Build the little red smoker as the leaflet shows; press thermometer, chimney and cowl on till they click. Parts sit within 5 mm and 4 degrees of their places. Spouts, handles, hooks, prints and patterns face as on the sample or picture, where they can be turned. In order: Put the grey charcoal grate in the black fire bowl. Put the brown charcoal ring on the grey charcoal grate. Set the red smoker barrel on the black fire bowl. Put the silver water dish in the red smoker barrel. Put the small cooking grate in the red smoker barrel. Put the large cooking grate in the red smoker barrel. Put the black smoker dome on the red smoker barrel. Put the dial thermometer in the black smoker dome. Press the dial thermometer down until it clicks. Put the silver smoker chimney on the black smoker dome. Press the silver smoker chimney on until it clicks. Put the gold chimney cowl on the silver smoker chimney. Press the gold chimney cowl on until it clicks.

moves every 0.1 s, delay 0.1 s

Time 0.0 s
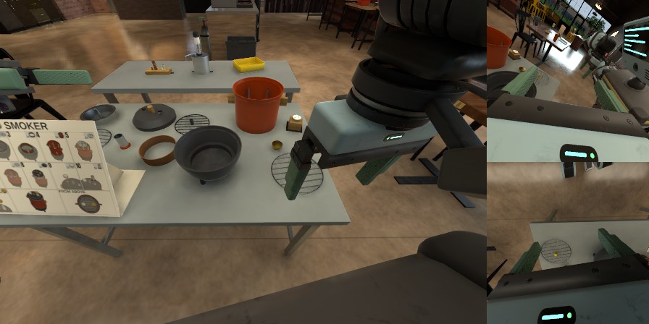C549 R533551284501600501402501479110e607511295 L437523311598507516517466408110e387577252 E488549

hold
E510500
E535500
E565500
E584500
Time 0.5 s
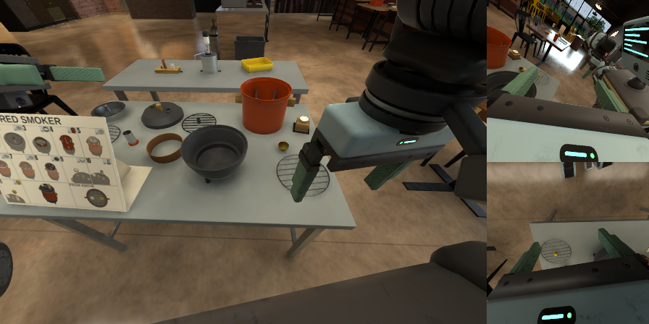C549 R537551281501600501401501486110e612511287 L443523316599507508510466406110e389577261 E492549

E583500
E559500
hold
hold
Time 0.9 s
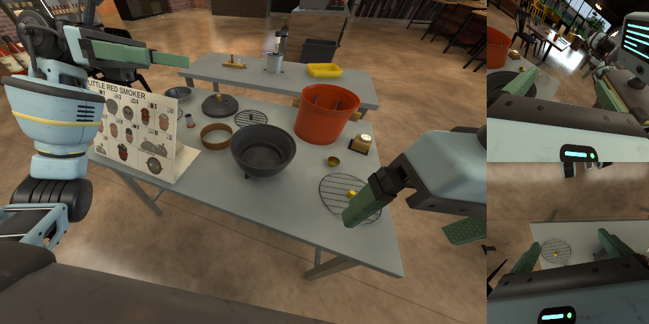C549 R550551268501600500402501518110e624511249 L473523329597507477481466408110e403577294 E511549

hold
hold
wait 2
L503503501502500503500
L506506502504499507500
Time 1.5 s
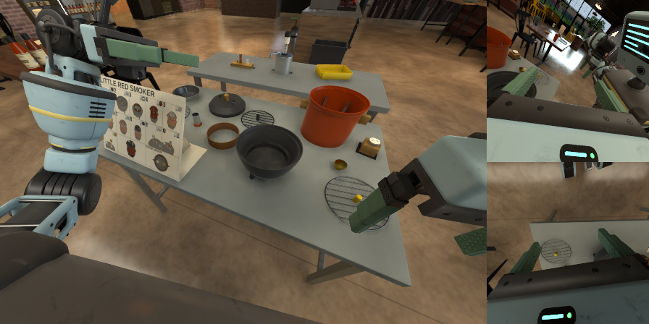C549 R551551266501600500402501520110e624511246 L475523330596507474478466408110e405577297 E512549

L512511505505498510500
L517516506507498513500
L521520508507498515500
L523522509507498516500
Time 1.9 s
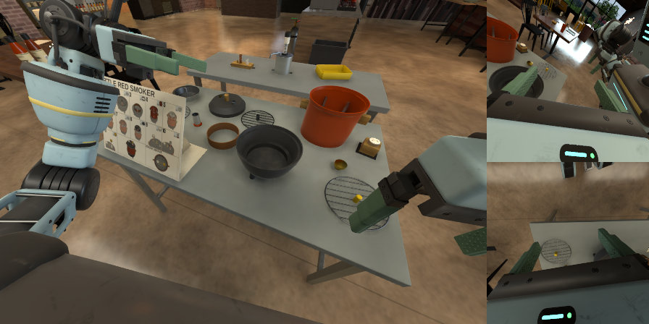C549 R551551266501600500402501520110e624511246 L480527332595523477484471406110e405573299 E512549

L523523509508498516500
L523523509508498516500
L523523509507498516500
L523523509506498517500
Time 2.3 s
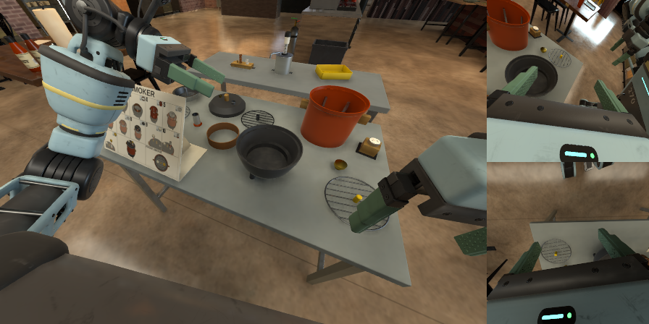C549 R551551266501600500402501520110e624511246 L490537336587547484493479402110e409568303 E512549

L523524510506497517500
L522523509506497516500
L519522508505498515500
L516519507505498514500
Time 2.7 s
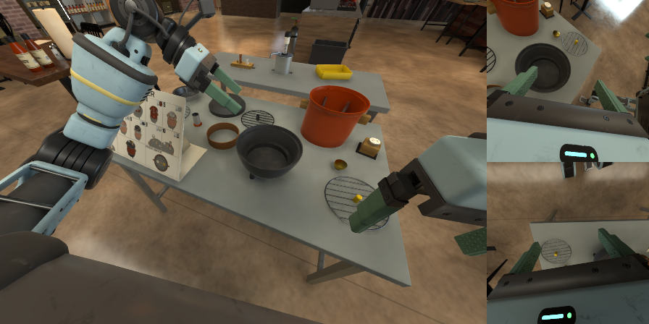C549 R551551266501600500402501520110e624511246 L500547340573568492501488401110e416562307 E512549

L512514505504499511500
L508509504502499507500
L504505502
L501502500500500501500
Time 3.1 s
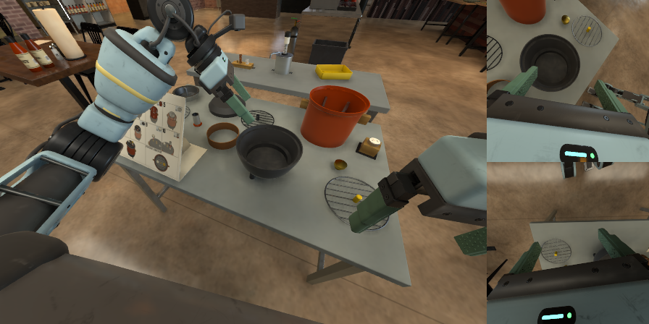C549 R551551266501600500402501520110e624511246 L505554342561579497504493400110e422558309 E512549

hold
L500499500
hold
R500496500e500502504 L500495500e499495500
R500489500e499502507 L500488500e497485499
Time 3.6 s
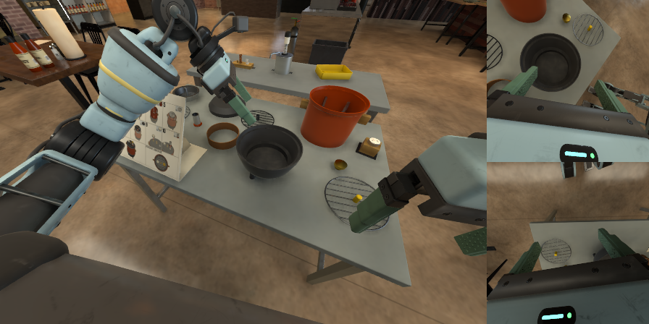C549 R551551266501600500402501520110e624511246 L506554342560580497504493400110e422558309 E512549

R500481500e498496507 L500480500501500500500e496476498
R500476499501500500500e497491506 L500475500e496471498
R499472499e496487505 L500471499e497468498
R500473500e496485504 L500473499e498470498
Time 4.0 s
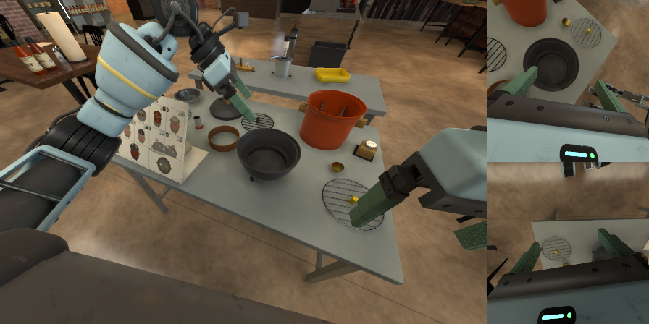C549 R552550268501600501402500520110e624516251 L506553344560580498504494400110e421555311 E512549

R500477500e497484502 L500477500e498474497
R500479500e498484501 L500478501e498475497
R500479500e498484500 L500478500e498475497
R500480500e498484500 L500480500e498476497
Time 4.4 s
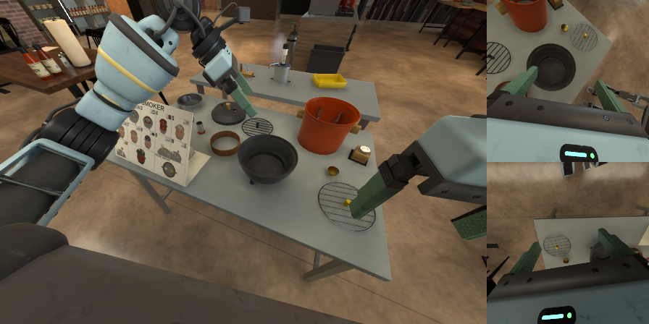C549 R552549271501600501402500520110e623520254 L507551347560580498504494400110e421552312 E512549

R500482500e498485500 L500482500e498478496
R500481500e498486500 L500482500e498477496
R500484500e498488501 L500485500e497478495
R500491501499500500500e498492500 L500492501e497483494
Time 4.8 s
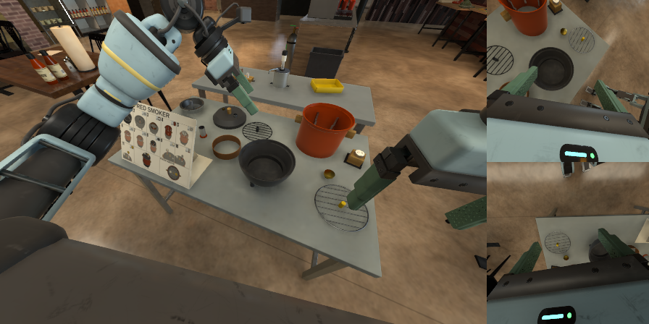C549 R553549274501600501402500520110e623522257 L507552350560580498504494400110e422551314 E512549

R500498501e499499501 L500500501499500500500e497492496
hold
hold
hold
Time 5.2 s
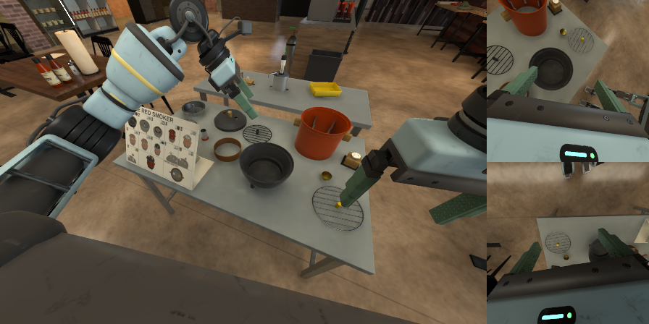C549 R553553276501600500402501520110e623527260 L508557352560580497504493400110e421553315 E512549

hold
hold
B502502499
B504505497
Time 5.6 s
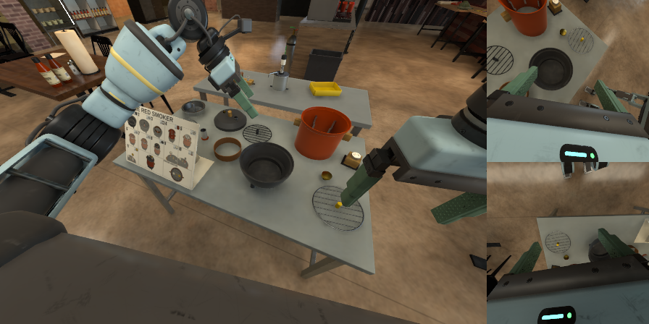C549 R553553276501600500402500520110e623527260 L508556352560580497504493400110e421552315 E512549

B506508494
B508512492
B511515491
B514518489
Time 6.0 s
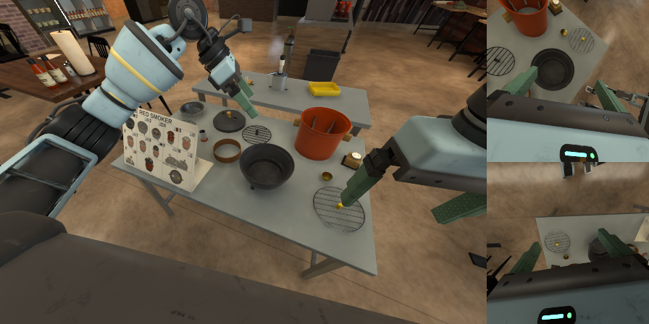C549 R553553276500600500402500520110e623527260 L508556352560580497504493400110e421552315 E512549

B516520487
B517522485
B519525483
B521528482
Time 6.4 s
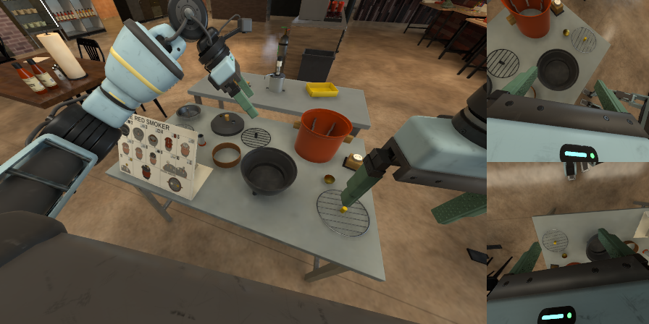C549 R553553276501600500402500520110e623527259 L508556352560580497504493400110e421552315 E512549

B523530481
B525532480
B526533478
B527534477
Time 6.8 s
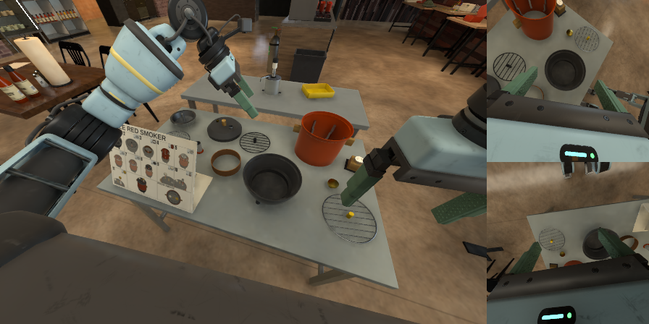C549 R553552276501600501402500520110e623527260 L508556352560580497504493400110e421552315 E512549

B528536476
B529537476
B530538475
B530539475
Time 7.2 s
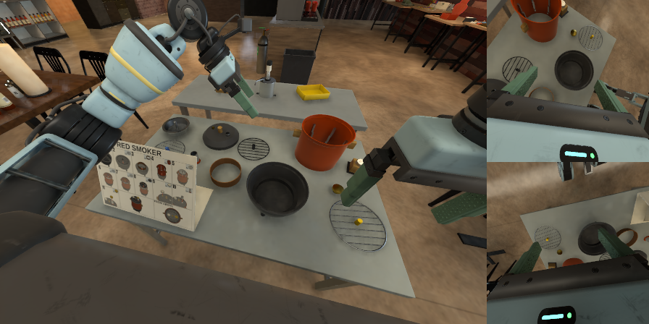C549 R553552276501600501402500520110e623527260 L508556352560580497504493400110e421552315 E512549

B530539474
B530539474
B530538475
B530538475
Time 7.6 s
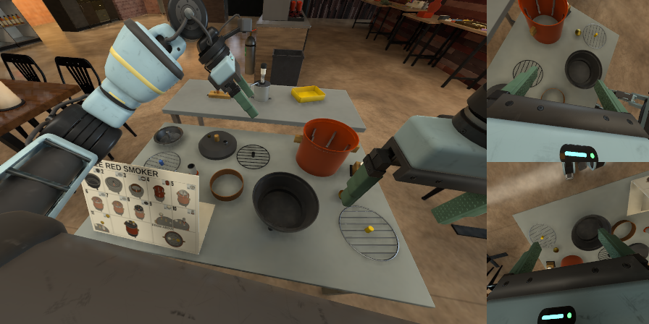C549 R553552276501600501402500520110e623527260 L508556352560580497504493400110e421552315 E512549

B529537475
B528537476
B527535477
B527534478
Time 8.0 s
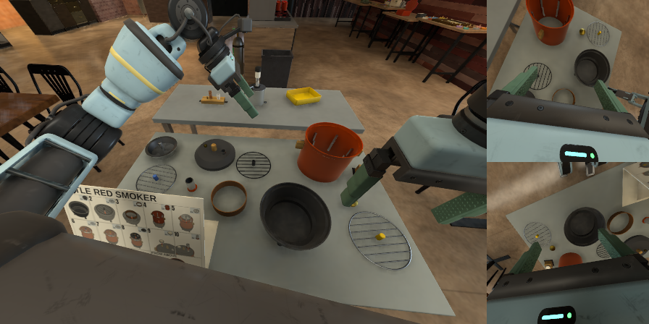C549 R553552276501600500402500520110e623527259 L508556352560580497504493400110e421552315 E512549

B525532479
B524531480
B522529481
B520526483
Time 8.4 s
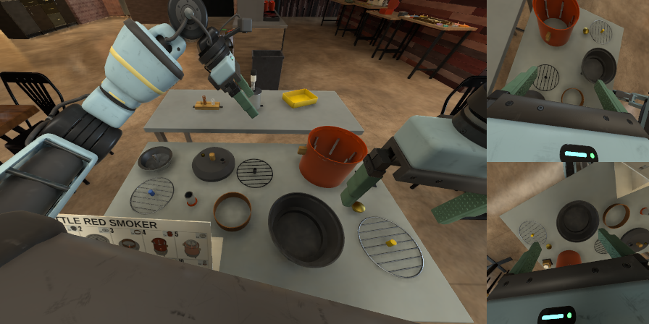C549 R553552276501600500402500520110e623527259 L508556352560580497504493400110e421552315 E512549

B518523485
B516521486
B514519488
B512516490
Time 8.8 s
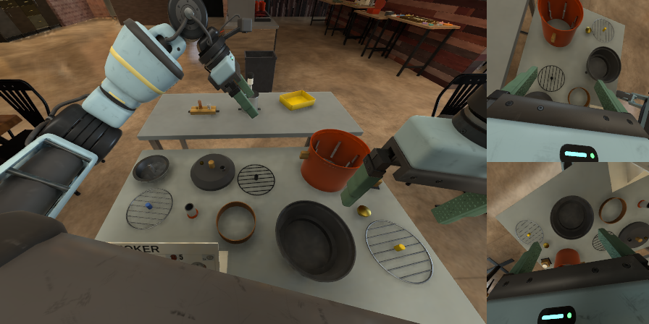C549 R553552276501600500402500520110e623527259 L508556352560580497504493400110e421552315 E512549

B510512492
B507509494
B504506496
B502503498
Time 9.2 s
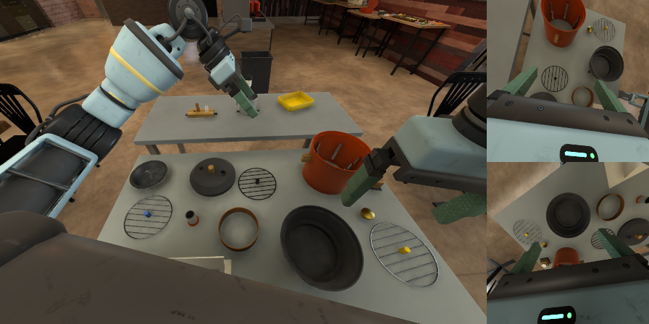C549 R553552276501600500402501520110e623526259 L508556352560580497504493400110e421552315 E512549

hold
hold
L501500500500499500460
L500502501500496501460
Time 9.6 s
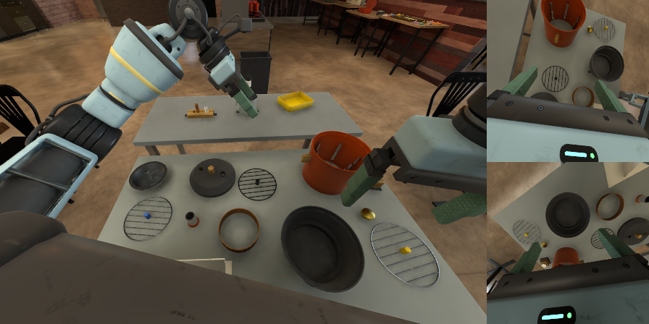C549 R553552276501600500402500520110e623527259 L508556352560580497504493400110e421552315 E512549

L500505501500493501460
L502511501500488502460
L503517502500485502471
L503521502500483503500
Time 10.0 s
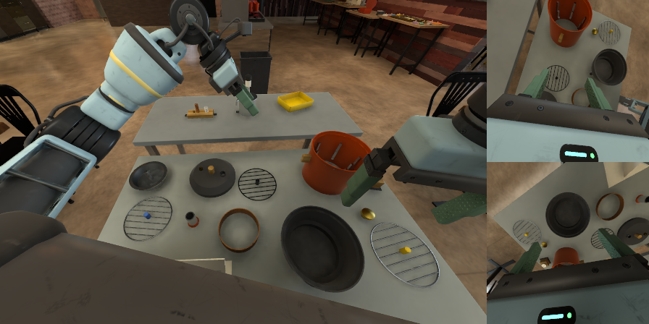C549 R553552276501600500402500520110e623527259 L508558352559581504515493401063e420553314 E512549

L503523502500482503500
L504525502500482503500
L504526502499482503500
L504526502499481503500
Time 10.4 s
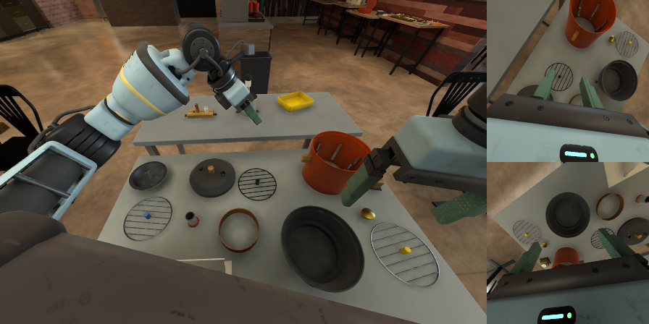C549 R553552276501600500402500520110e623527259 L510569353552583518541495409048e418557313 E512549

L504527501499481503500
L504528500499482503500
L503528501499482503500
L504529501499482502500
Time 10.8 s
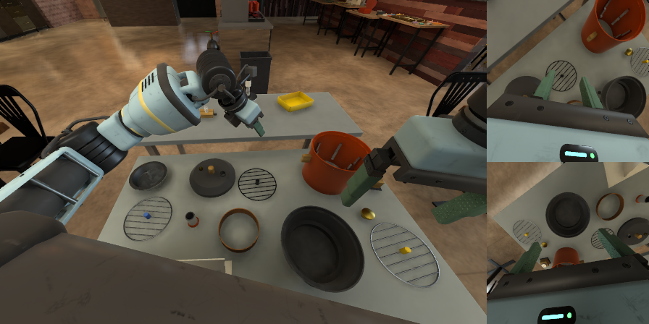C549 R553552276501600500402500520110e623527259 L511580354542586530564496424048e421561313 E512549

L504528500498482502500
L503528500498481503500
L503529500498481503500
L503529500498482502500
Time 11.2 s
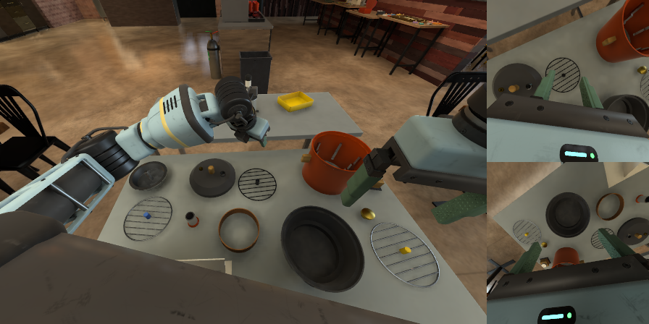C549 R553552276501600500402500520110e623527259 L513593354529588538583497444048e426566313 E512549

L503529500498482502500
L503529499498482502500
L504529499497481501500
L504529499497481501500
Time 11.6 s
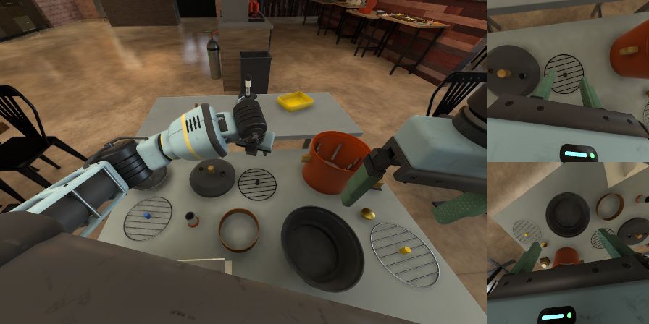C549 R553552276501600500402500520110e623527259 L514605354516590542595498469048e433572311 E512549

L503528499498482501500
L503528499498482501500
L503529498497482501500
L503529498497482501500
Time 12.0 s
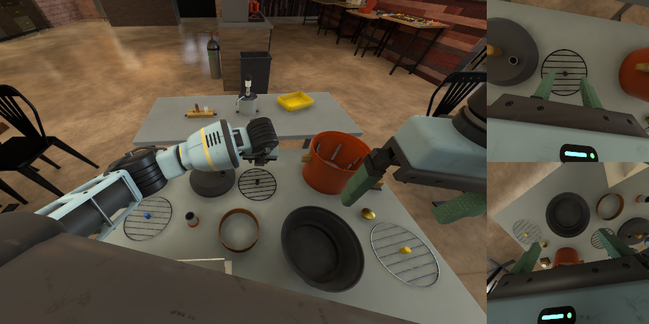C549 R553552276501600500402501520110e623527259 L516617354503591541600498497048e441577309 E512549

L503528498497482501500
L503527498497483500500e519505495
L503525498498484500500e516500497
L502519499498487500500e514500497
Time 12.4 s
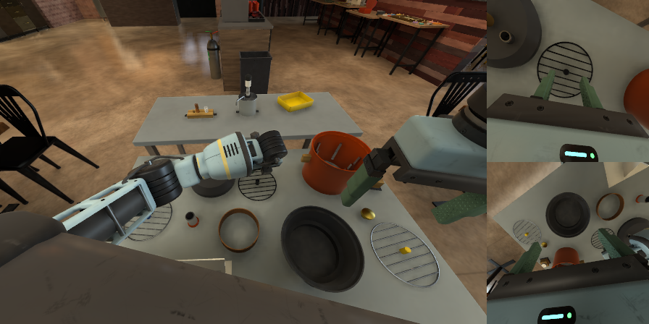C549 R553552276501600500402500520110e623527259 L517630353492593535597500524048e450581306 E512549

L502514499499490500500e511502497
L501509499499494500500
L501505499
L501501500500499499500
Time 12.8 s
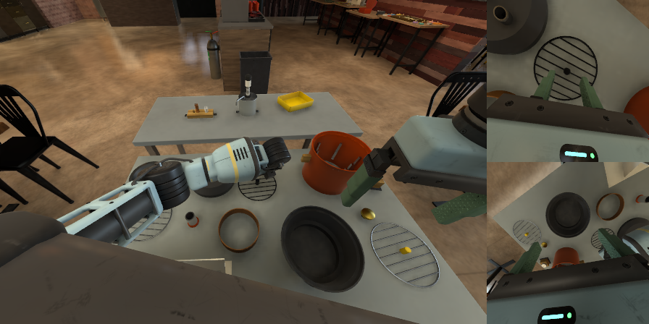C549 R553552276501600500402500520110e623526259 L518637353486594532592501539048e455581305 E512549

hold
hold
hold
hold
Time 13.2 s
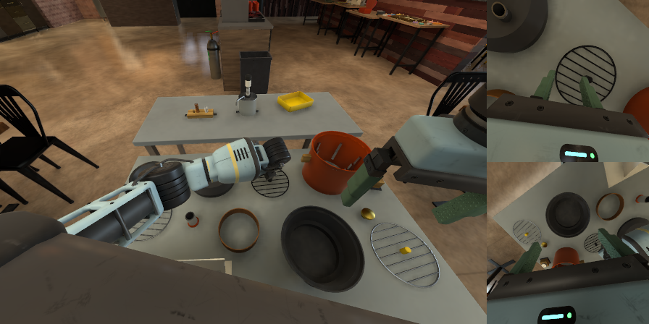C549 R553552276501600500402500520110e623526259 L518637353487594532592500540048e455582305 E512549

hold
L505500502501503501500
L512500504502507502500
L520500505504510502500
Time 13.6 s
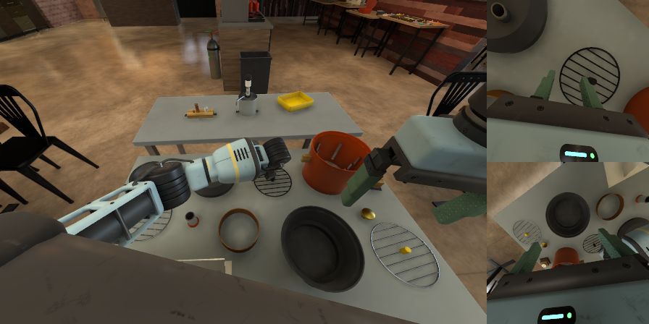C549 R553552276501600500402500520110e623526259 L519637353487594532592500538048e456581305 E512549

L524500506505511501500
L521501506504509501500
L516501504503507500500
L510500502502504500500
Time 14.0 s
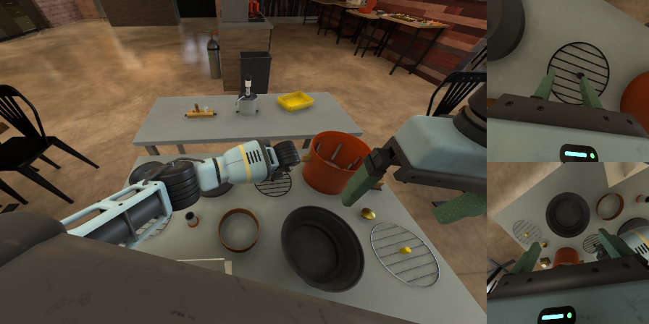C549 R553552276501600500402500520110e623526260 L528637355489591539597501525048e463579303 E512549

L504500501501502500500
L502500501
L501500501500501500500
hold
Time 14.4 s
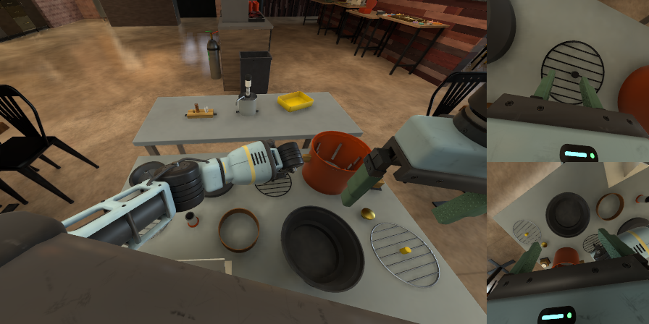C549 R553552276501600500402500520110e623526259 L530637356491591541598500520048e465579303 E512549

hold
hold
L506507503
L511515506501499500500e520494494
L510522507e521495491
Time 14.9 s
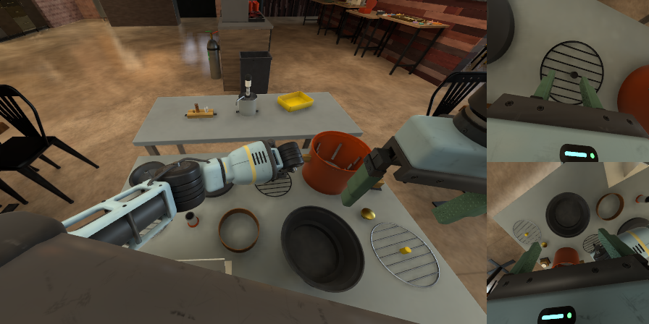C549 R553552276501600500402500520110e623526259 L532638357491591541598500520048e467579302 E512549

L504524507e518501490
L500524505e514505489
L499519504e511504491
L500512502e507502494
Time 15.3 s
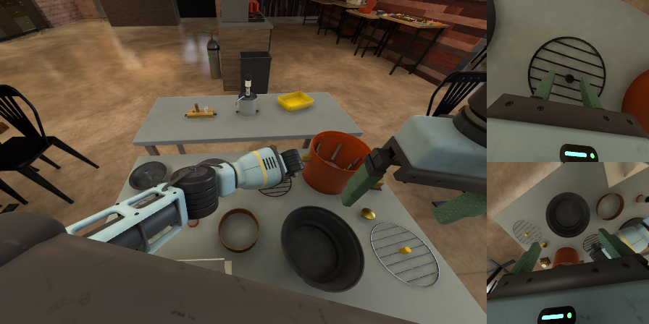C549 R553552276501600500402500520110e623526259 L534648359491590542598500521048e475578298 E512549

L500507501e504502496
L500503501e502500497
hold
L500500500
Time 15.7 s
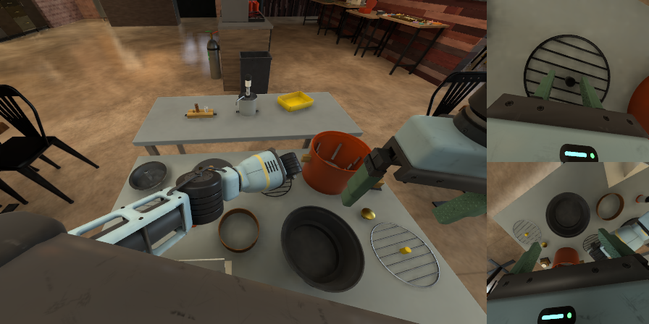C549 R553552276501600500402500520110e623526259 L534652360491590542598500521048e478579296 E512549

hold
hold
hold
L500500500500500500460
L500500500500500500460
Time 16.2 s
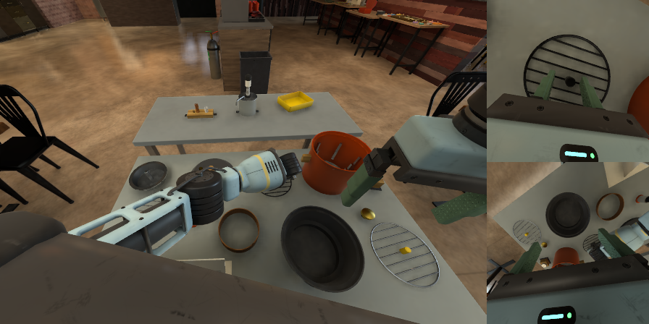C549 R553552276501600500402500520110e623527259 L534652360491590542598500521047e478579296 E512549

L500500500500500500460
hold
hold
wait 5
L500496500500501500500
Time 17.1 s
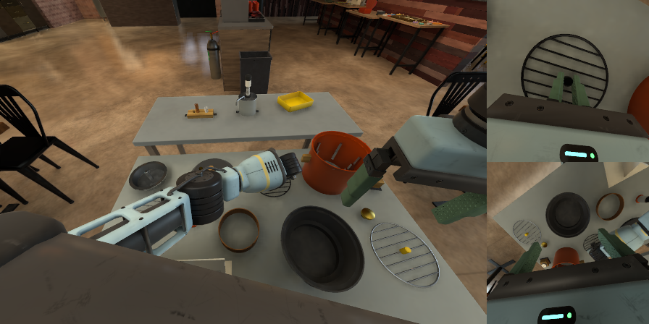C549 R553552276501600500402500520110e623526259 L534652360491590542598500521016e478579296 E512549

L500489500500502500500
L500484501500505500500
L501483500500509499500
L502482499500512499500
